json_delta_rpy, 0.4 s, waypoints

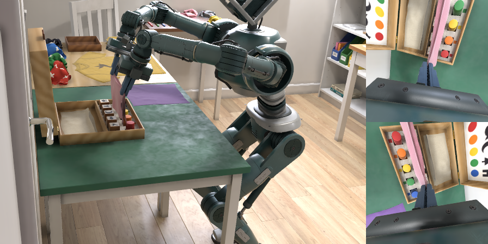R 557 -64 945, 34 18 -92, 94 -1 35, 3. L 558 146 944, 33 -17 -93, -94 1 -34, 3. Base. Camera 848 1655 1525, -29 -86 -41, -95 29 6

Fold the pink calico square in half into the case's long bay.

{"right": {"position": {"x": 71.6, "y": -24.0, "z": -1.9}, "rotation": {"roll": 0.1, "pitch": -6.8, "yaw": 0.0}, "grip": 0.00}, "left": {"position": {"x": 71.5, "y": -23.1, "z": -2.0}, "rotation": {"roll": -0.5, "pitch": -6.7, "yaw": 0.0}, "grip": 0.00}}
